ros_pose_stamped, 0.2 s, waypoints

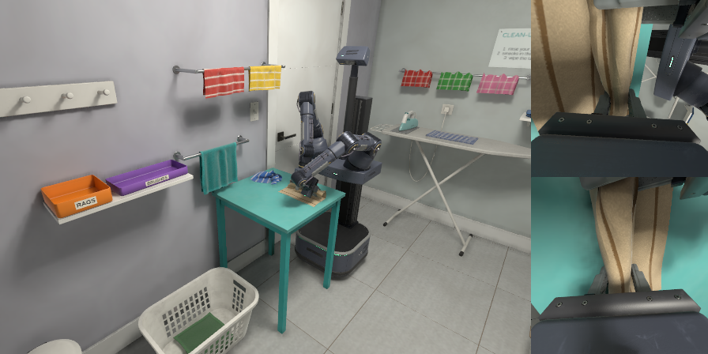R 439 -21 22, 21 -1 -98, 98 -3 21, 41. L 436 98 32, -79 2 -62, -62 1 79, 29. Base. Camera 1764 925 796, -67 -62 -40, -68 73 1
right_pose: {position: {x: 0.4395, y: -0.0212, z: 0.0219}, orientation: {x: 0.713, y: 0.694, z: 0.072, w: 0.076}}
right_gripper: {position: 0.0407}
left_pose: {position: {x: 0.4361, y: 0.0984, z: 0.0316}, orientation: {x: 0.630, y: -0.642, z: -0.312, w: 0.306}}
left_gripper: {position: 0.0285}
base: {forward: 0.0000, left: 0.0000, turn_left: 0.000}

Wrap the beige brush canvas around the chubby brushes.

right_pose: {position: {x: 0.4403, y: -0.0207, z: 0.0215}, orientation: {x: 0.713, y: 0.694, z: 0.071, w: 0.075}}
right_gripper: {position: 0.0392}
left_pose: {position: {x: 0.4362, y: 0.0982, z: 0.0317}, orientation: {x: 0.627, y: -0.644, z: -0.312, w: 0.308}}
left_gripper: {position: 0.0246}
